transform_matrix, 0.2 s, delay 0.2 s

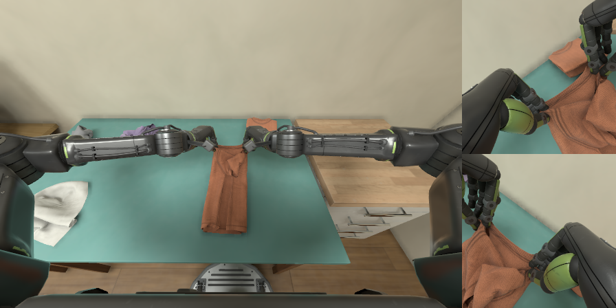R 524 -56 940, 22 28 -93, 92 27 30, 0, tips 15 34 124, 20 48 125, 3 47 125, -13 47 121, -28 49 109. L 526 67 939, 22 -28 -93, -92 26 -30, 0, tips 15 -37 125, 21 -51 126, 4 -51 125, -13 -47 122, -28 -49 109. Base. Head 0 48. Camera 102 0 1367, 67 0 -74, 0 -100 0
right matrix: -0.332 0.916 0.225 0.524 0.923 0.266 0.278 -0.056 0.195 0.300 -0.934 0.940; gripper: 0.000; thumb: 0.015 0.034 0.124; index: 0.020 0.048 0.125; middle: 0.003 0.047 0.125; ring: -0.013 0.047 0.121; little: -0.028 0.049 0.109
left matrix: -0.327 -0.919 0.221 0.526 -0.924 0.261 -0.279 0.067 0.199 -0.296 -0.934 0.939; gripper: 0.000; thumb: 0.015 -0.037 0.125; index: 0.021 -0.051 0.126; middle: 0.004 -0.051 0.125; ring: -0.013 -0.047 0.122; little: -0.028 -0.049 0.109
base: 0.000 0.000 0.000
head: 0.002 0.836

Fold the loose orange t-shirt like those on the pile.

right matrix: -0.331 0.915 0.231 0.523 0.924 0.264 0.277 -0.056 0.192 0.304 -0.933 0.942; thumb: 0.016 0.042 0.122; index: 0.020 0.043 0.122; middle: 0.004 0.044 0.123; little: -0.027 0.049 0.109
left matrix: -0.328 -0.917 0.229 0.524 -0.924 0.261 -0.278 0.067 0.195 -0.303 -0.933 0.941; thumb: 0.016 -0.050 0.122; index: 0.020 -0.043 0.123; middle: 0.004 -0.048 0.124; ring: -0.013 -0.048 0.122
head: 0.005 0.835
